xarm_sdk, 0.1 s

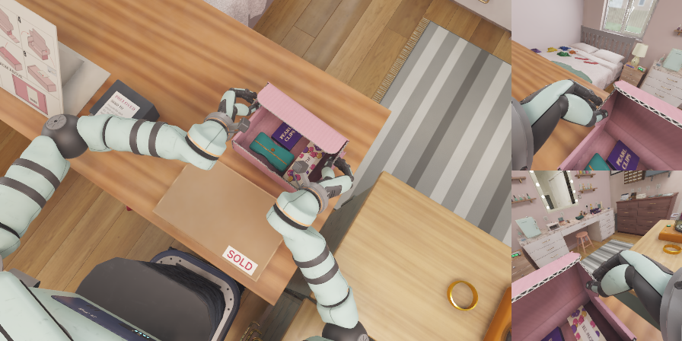R 570 -227 160, 75 30 -59, 32 -94 -7, 0, tips 14 34 104, 16 47 105, 3 46 105. L 613 -11 158, 57 -56 -60, -66 -75 7, 0, tips 16 -35 103, 20 -48 106, 3 -46 104. Base. Camera 274 -161 976, 23 9 -97, 45 -89 2
right.set_servo_cartesian([570.3, -226.8, 159.8, -172.9, -53.3, 13.0])
right.set_gripper_position(0)
right.move_thumb(14.5, 34.2, 103.8)
right.move_index(16.1, 46.8, 105.1)
right.move_middle(3.0, 45.8, 104.8)
left.set_servo_cartesian([613.1, -11.0, 157.8, 173.4, -53.1, -36.3])
left.set_gripper_position(0)
left.move_thumb(16.0, -34.7, 103.3)
left.move_index(20.2, -48.4, 106.0)
left.move_middle(3.4, -45.9, 103.7)
base.move(0.0, 0.0, 0.0)

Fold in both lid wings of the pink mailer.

right.set_servo_cartesian([559.1, -218.8, 139.4, -174.3, -55.5, 13.9])
right.move_thumb(15.2, 53.8, 95.0)
right.move_index(16.6, 32.9, 99.8)
right.move_middle(3.6, 38.6, 101.8)
left.set_servo_cartesian([600.0, -16.0, 139.1, 174.8, -55.6, -36.8])
left.move_thumb(15.0, -51.0, 96.1)
left.move_index(16.8, -32.1, 99.1)
left.move_middle(3.3, -41.6, 101.8)
base.move(-0.2, 0.1, 0.0)
